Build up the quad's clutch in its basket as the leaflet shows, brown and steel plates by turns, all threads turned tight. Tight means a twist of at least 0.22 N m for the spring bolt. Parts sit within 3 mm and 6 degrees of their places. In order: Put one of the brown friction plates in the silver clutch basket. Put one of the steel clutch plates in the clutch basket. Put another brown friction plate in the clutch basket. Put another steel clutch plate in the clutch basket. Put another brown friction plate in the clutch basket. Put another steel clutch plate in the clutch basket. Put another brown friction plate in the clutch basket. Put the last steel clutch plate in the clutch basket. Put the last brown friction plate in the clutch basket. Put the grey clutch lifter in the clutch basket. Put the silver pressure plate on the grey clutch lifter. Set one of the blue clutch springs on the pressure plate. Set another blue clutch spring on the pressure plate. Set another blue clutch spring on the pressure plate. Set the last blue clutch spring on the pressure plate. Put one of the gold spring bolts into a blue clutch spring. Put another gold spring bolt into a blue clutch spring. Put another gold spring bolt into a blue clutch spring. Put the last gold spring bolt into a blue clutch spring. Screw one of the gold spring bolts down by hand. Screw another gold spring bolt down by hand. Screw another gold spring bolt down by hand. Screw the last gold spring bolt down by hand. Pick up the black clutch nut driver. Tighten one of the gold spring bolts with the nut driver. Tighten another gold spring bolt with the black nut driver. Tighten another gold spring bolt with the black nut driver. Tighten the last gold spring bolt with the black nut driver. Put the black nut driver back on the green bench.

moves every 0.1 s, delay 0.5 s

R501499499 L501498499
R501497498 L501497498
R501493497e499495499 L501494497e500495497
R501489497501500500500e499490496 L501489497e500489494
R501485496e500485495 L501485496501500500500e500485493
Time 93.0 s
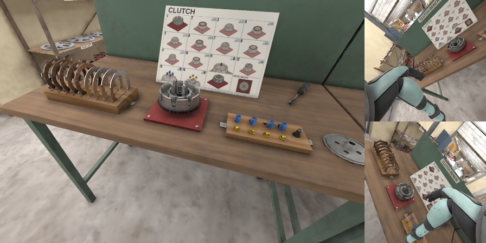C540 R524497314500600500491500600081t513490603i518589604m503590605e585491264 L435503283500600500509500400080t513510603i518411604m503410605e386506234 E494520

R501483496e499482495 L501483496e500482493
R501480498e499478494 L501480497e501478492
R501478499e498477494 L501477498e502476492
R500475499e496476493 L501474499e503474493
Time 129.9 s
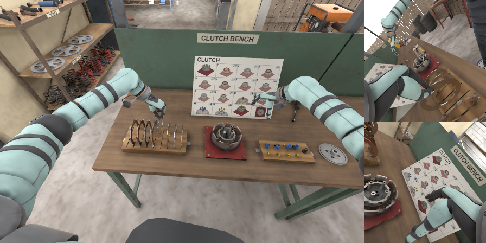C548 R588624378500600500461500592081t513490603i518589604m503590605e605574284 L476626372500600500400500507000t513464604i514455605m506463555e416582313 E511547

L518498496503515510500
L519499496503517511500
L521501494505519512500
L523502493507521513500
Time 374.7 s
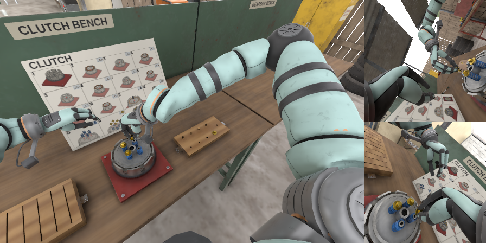C546 R465604333490599504409489540001t513531604i520547605m505544605e558532334 L437591335542570558429565474004t513473605i513448606m506463562e397598237 E471541

hold
R502499499
hold
hold
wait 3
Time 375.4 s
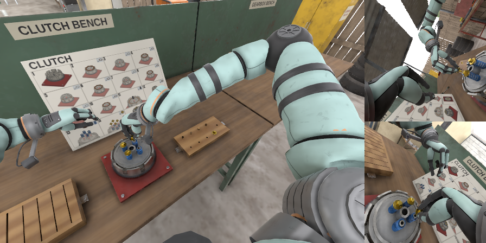C546 R465604333490599504409489540001t513531604i520547605m505544605e558532334 L437591335542570558429565474004t513473605i513448606m506463562e397598237 E471541

hold
R501499499502500500500
R501500499504500500500
hold
R500499498
R500500499
R500501499
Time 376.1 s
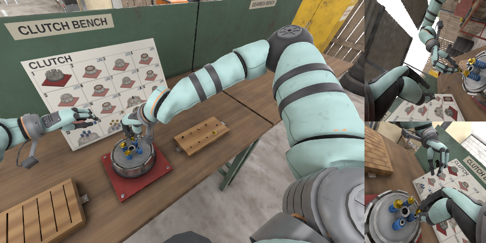C546 R466604333490599505409489540001t513531604i520547605m505544605e558532334 L437591335542570558429565474004t513473605i513448606m506463562e397598237 E471541

R501502499
R501502499
hold
hold
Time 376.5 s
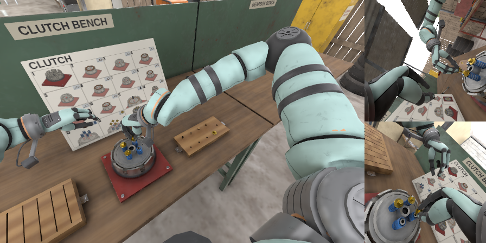C546 R466605333490599508409488539001t513531604i520547605m505544605e558533334 L437591335542570558429565474004t513473605i513448606m506463562e397598237 E471541

hold
R500499499
R500501499
R501501499
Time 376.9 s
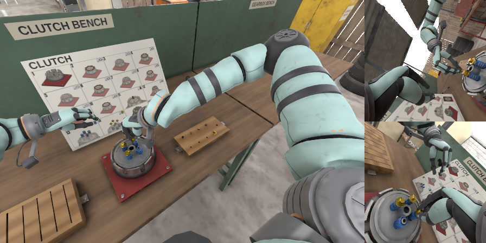C546 R466606333490599508409488539001t513531604i520547605m505544605e558534335 L437591335542570558429565473004t513473605i513448606m506463562e397598237 E471541

R501501499500501500500
R500500499500509500500
R500499498500519500500
R500499498500529500500e476501501
R499499498500535500500
R499499498501537500500t502508498i499496499m500496498
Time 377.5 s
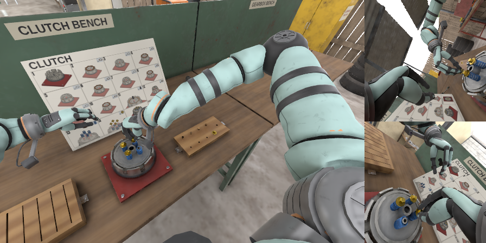C546 R466607333490599508409488539001t513532604i520547605m505544605e558535335 L437591335542570558429565473004t513473605i513448606m506463562e397598237 E471541

R499499498501538500500e455493494
R499499499500538500500
R499499499500537500500
R499499499500532499500
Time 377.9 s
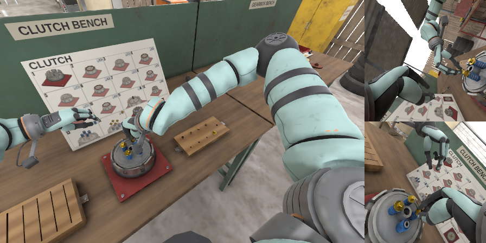C546 R466607333493599510423488562001t512532604i520547605m505545605e552536336 L437591335542570558429565473004t513473605i513448606m506463562e397598237 E471541

R499499499500525499500
R500499499500514500500
hold
hold
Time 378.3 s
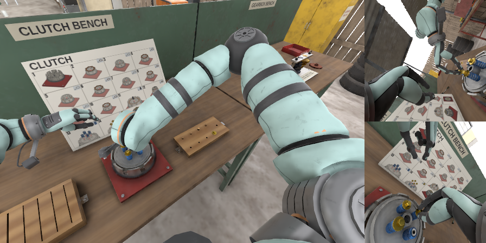C545 R465607333499599512469488594001t512532604i520547605m505545605e534533333 L437591335542570558429565473004t513473605i513448606m506463562e397598237 E471541

Rt502506498i499497499m500496498
Rt500502500i500499500m500499500
Rt500499500i500501500m500501500
Rt500499500i500501500m500501500
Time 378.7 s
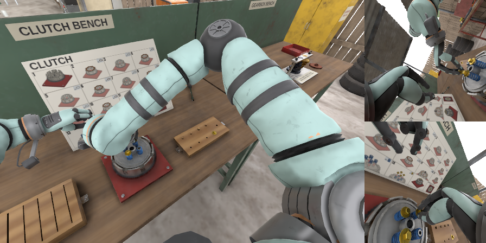C545 R465607333504599512505488599001t512532604i520547605m505545606e522530329 L437591335542570558429565474004t513473605i513448606m506463562e397598237 E471541

Rt500498500i500502500m500502500
Rt500497500i500503500m500503500
Rt500494500i500506500m500508500
Rt501492500i499506500m500509499
Rt501493500
Rt501498500i500502500m500502500
R501498500
R502493500500499500500
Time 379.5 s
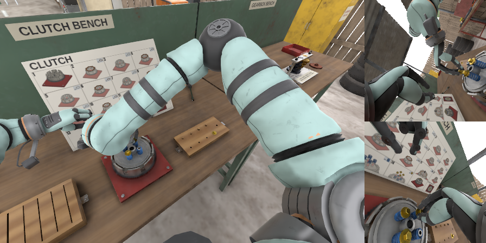C546 R465607333504599512505488599006t512530604i521549606m505548606e522529328 L437591335542570558429565474004t513473605i513448606m506463562e397598237 E471541

R505488501500497500500m500499500
R512487504500492500500
R520488506500488500500
R530492510500485500500
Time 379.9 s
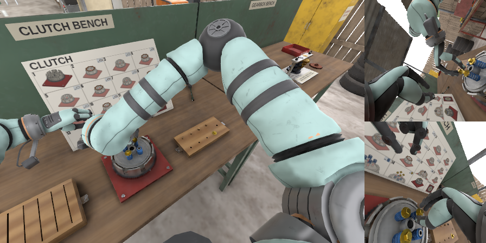C546 R465608333504599512505488599020t512523604i520555606m505556605e522529328 L437591335542570558429565474004t513473605i513448606m506463562e397598237 E471541

R537495514500484501500
R541497516499483501500
R544498517499482500500
R546500517500483500500
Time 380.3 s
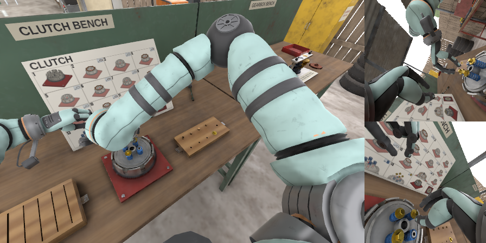C545 R468604334503599512499488599019t513524604i520555606m505555605e528527330 L437591335542569558429565474004t513473605i513448606m506463562e397598237 E471541

R547502517500483500500
R547503518499482500500
R546504519499482500500
R546506519500483500500
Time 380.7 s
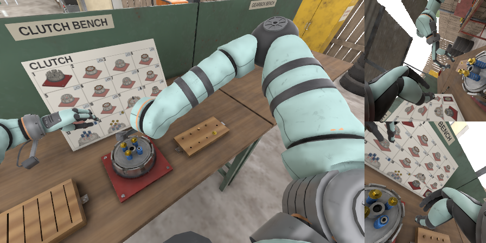C546 R482602340499599512475489596018t513524604i520555606m505555605e553529334 L437591335542570558429565474004t513473605i513448606m506463562e397598237 E471541

R546509518500483500500
R545512517499482500500
R542513516499482500500
R534513513500485500500
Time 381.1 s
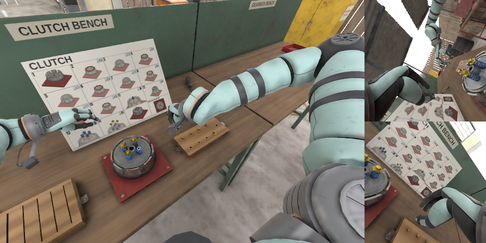C546 R502603348496599510450489586018t513524604i520555606m505555605e585533326 L437591335542570558429565474004t513473605i513448606m506463562e397598237 E471541

R527512510500488500500
R524513509500488500500
R522517509500488500500
R519521507500488500500
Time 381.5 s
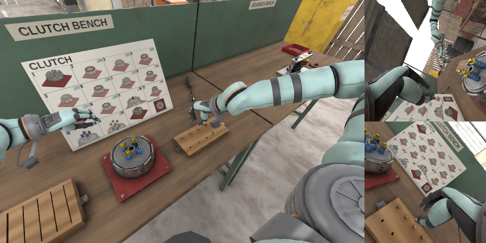C546 R523608356494599508429490569018t513524604i520555606m505555605e604533312 L436591335542570558429565474004t513473605i513448606m506463562e396598237 E471541

R514523505500489500500
R509522503501492500500
R504514500501496500500
R500505498
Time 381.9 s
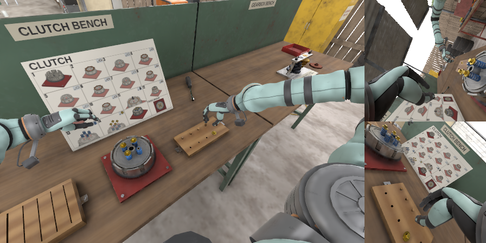C546 R536614362491599505416490554018t513524604i520555606m505555605e607533308 L436591335542570558429565473004t513473605i513448606m506463562e396598237 E471541

hold
hold
Re501505500
R500499499
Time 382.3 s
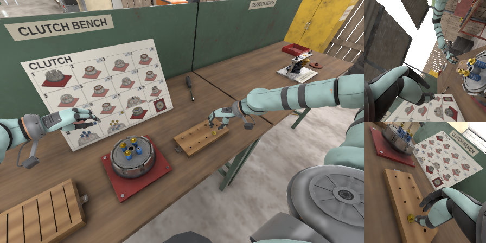C546 R543625365491599504409490541018t513524604i520555606m505555605e606539311 L436591335542570558429565473004t513473605i513448606m506463562e396598237 E471541

R500499499
hold
hold
hold
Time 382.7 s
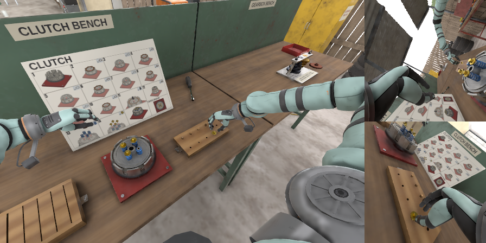C546 R543627365491599504409490540018t513524604i520555606m505555605e606540311 L436591335542570558429565473004t513473605i513448606m506463562e396598237 E471541

hold
R499498499
hold
R499498498
R499498498
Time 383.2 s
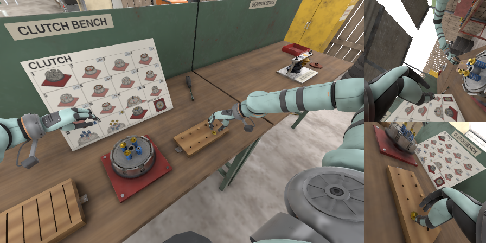C546 R543626365491599504409490540018t513524604i520555606m505555605e607541311 L437591335542570558429565473004t513473605i513448606m506463562e396598237 E471541

hold
hold
hold
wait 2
R501503499
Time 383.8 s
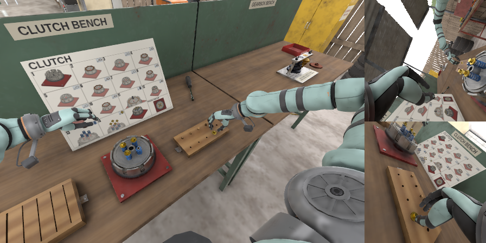C546 R543626365491599504409490540018t513524604i520555606m505555605e607541311 L437591335542570558429565473004t513473605i513448606m506463562e396598237 E471541

R502509499
R502510498
R501508498
R500504499
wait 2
Rt500502500i500496500m500497500
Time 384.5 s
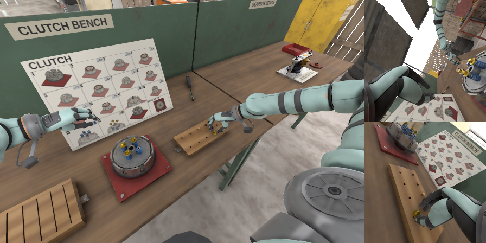C546 R544629365491599504409490540018t513524604i520555606m505555605e606542311 L437591335542570558429565473004t513473605i513448606m506463562e396598237 E471541

Rt500504500i500494500m500495500
Rm500495500
Rt500504500i500494500m500494500
Rt500504500i500494500m500494500
Rt500504500m500494500
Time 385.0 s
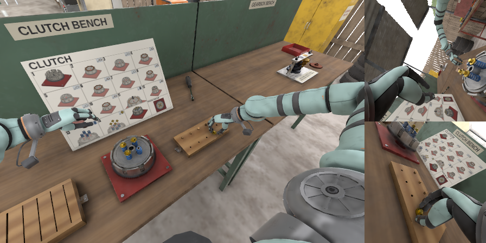C546 R544631365491599504409490540018t513524604i520555606m505555605e606544312 L437591335542570558429565473004t513473605i513448606m506463562e396598237 E471541

Rt500504500i499499499m500494499
Rt500501500i499499499m500499499
Rt500504499i499495499m500498499
Rt501508497i499493498m499497498
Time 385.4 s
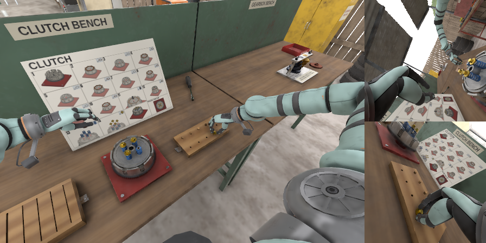C546 R544631365491599504409490540010t513527604i521549606m505549606e606544312 L437591335542570558429565473004t513473605i513448606m506463562e396598237 E471541

R500498499t501508497i498492498m499496498
R500494499t501508498m499495498
R499488498t501508498e503497496
R497479497t500505499i499494498m500497499e504493494
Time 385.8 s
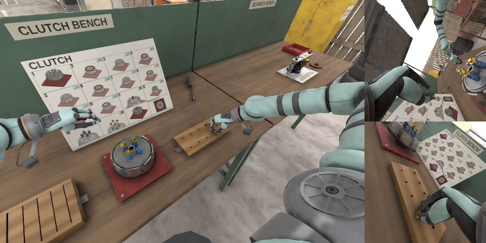C546 R544631365491599504409490540004t513529605i520547606m506545606e606544312 L437591335542570558429565474004t513473605i513448606m506463562e397598237 E471541

R494471496i499495498e504489493
R487464492t500506498e503486493
R481462488e501485494
R474463485
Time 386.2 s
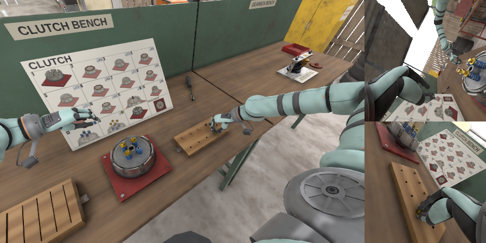C546 R544630365491599504409490540001t513531604i520545606m505544605e606543312 L437591335542570558429565473004t513473605i513448606m506463562e396598237 E471541

R467467482t501507497i498495498m500497498
R463472479t501508497
R461477478t501509497i498494498
R459482477
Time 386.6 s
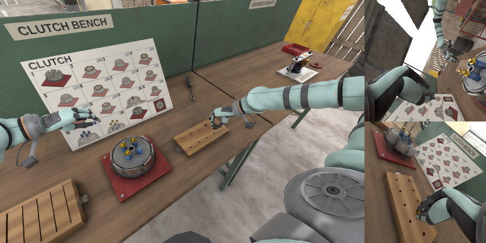C546 R541619363491599504409490540001t513530605i521544606m505544605e608539308 L436591335542570558429565473004t513473605i513448606m506463562e396598237 E471541

R458485476
R457488475
R456490475
R456492476
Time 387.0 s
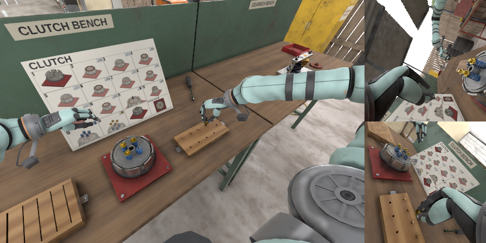C546 R527605356491599505409490540001t513530604i520544606m505543605e608534307 L437591335542570558429565473004t513473605i513448606m506463562e396598237 E471541

R456495475e465506527
R456498475
R457501475
R461504477
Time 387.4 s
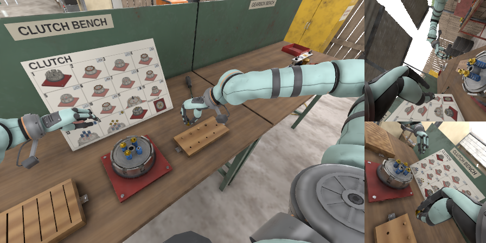C546 R509599346491600505409490539001t513530604i520545606m505544605e601536315 L437591335542570558429565473004t513473605i513448606m506463562e396598237 E471541

R465506480
R472510483
R480513487500500501500
R490510493
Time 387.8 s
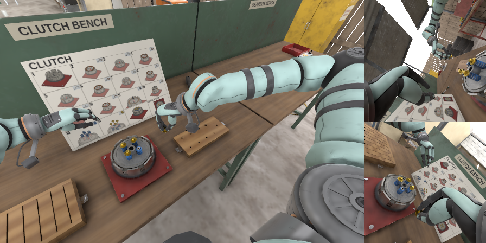C546 R489597335491600504409490540001t513530604i520545606m505544605e587539326 L437591335542570558429565473004t513473605i513448606m506463562e397598237 E471541

R498504497
R501501499
hold
hold
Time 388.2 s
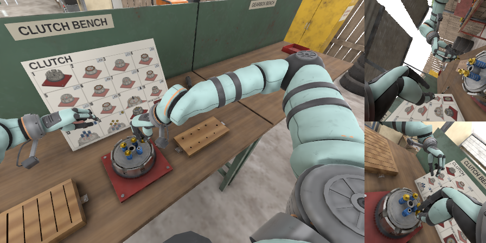C546 R474601327491600504409490540001t513530604i520545606m505544605e570545334 L437591335542570558429565473004t513473605i513448606m506463562e397598237 E471541

R500499499
hold
hold
hold
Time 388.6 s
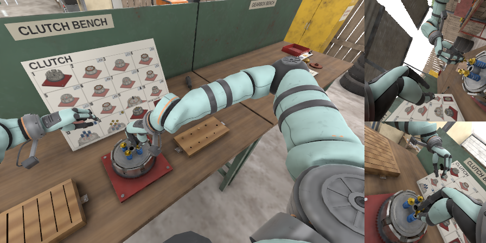C546 R471604325491599504409490540001t513530604i520545606m505544605e567548335 L437591335542570558429565474004t513473605i513448606m506463562e397598237 E471541

hold
hold
R501499499
hold
R501499499
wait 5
R500499500
R500499501
hold
hold
R500500499
R500501499
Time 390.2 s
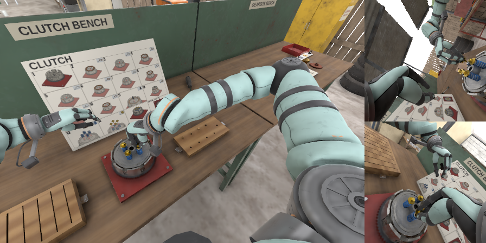C546 R471605325490599504409490540001t513530604i520545606m505544605e567548335 L437591335542570558429565473004t513473605i513448606m506463562e397598237 E471541

R500502499
R501502499t500508498
R501501499
hold
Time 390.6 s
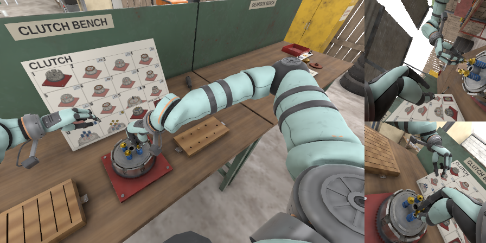C546 R471605326490599504409490540001t513530604i520545606m505544605e567548335 L437591335542570558429565473004t513473605i513448606m506463562e397598237 E471541

hold
R501498500
R501495499
R500493499
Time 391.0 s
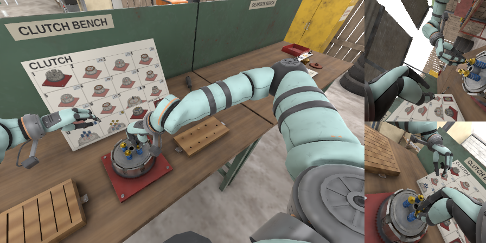C546 R471606326490599504409489540001t513530604i520545606m505544605e567549335 L437591335542570558429565474004t513473605i513448606m506463562e397598237 E471541

R500492499
R500496498
R500500498
R501501499
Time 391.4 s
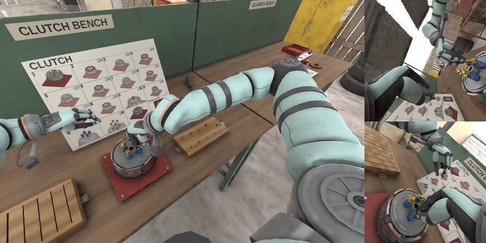C546 R471605326490599504409490540001t512530604i520544606m505544605e567549335 L437591335542570558429565473004t513473605i513448606m506463562e397598237 E471541

hold
hold
R500499499
hold
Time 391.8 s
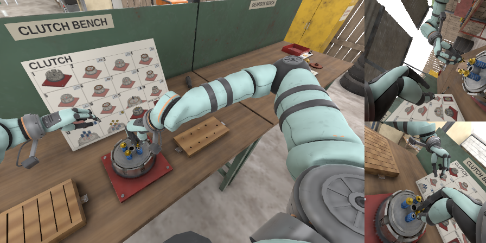C546 R471604326490599504409489540001t512530604i520544606m505544605e567547335 L437591335542570558429565474004t513473605i513448606m506463562e397598237 E471541

hold
R500500499
R500501498t502509498
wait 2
R500500499
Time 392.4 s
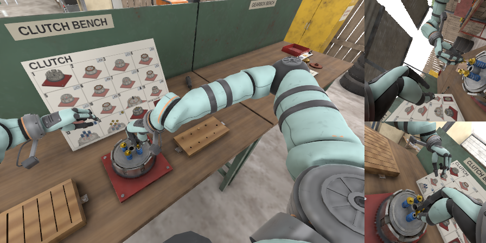C546 R471604326490599504409490540001t512530604i520544606m505544605e567548335 L437591335542570558429565474004t513473605i513448606m506463562e397598237 E471541

R500501499
R501502499
R501502499
hold
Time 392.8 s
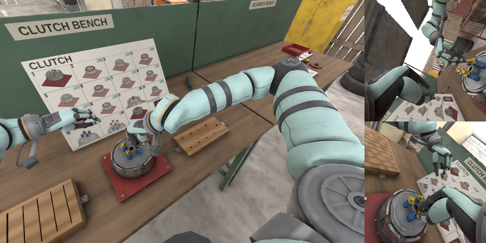C546 R471605326490599504409490540001t513531605i520545606m505544605e567548335 L437591335542570558429565473004t513473605i513448606m506463562e397598237 E471541

Rt500508497
hold
hold
R500500499
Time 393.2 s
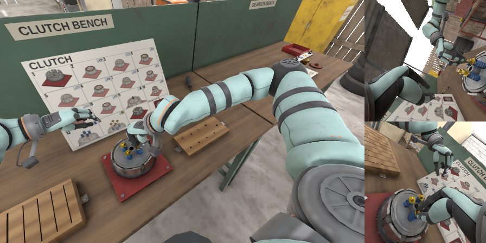C546 R471606326490599504409490540001t513531605i520545606m505544605e567549335 L437591335542570558429565474004t513473605i513448606m506463562e397598237 E471541

R500501499
R500501499
R501501499500501500500
R501500499500509500500
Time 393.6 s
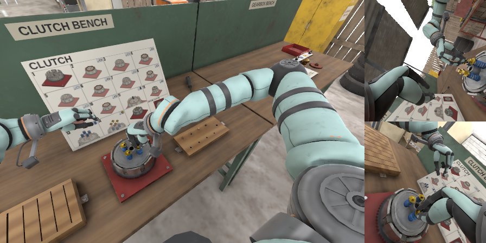C546 R471606326490599504409490540001t512530605i520545606m505544605e567550335 L437591335542570558429565473004t513473605i513448606m506463562e397598237 E471541

R500500499500519500500e486502503
R500500499500529500500
R500500499500536500500
R500500499500538500500
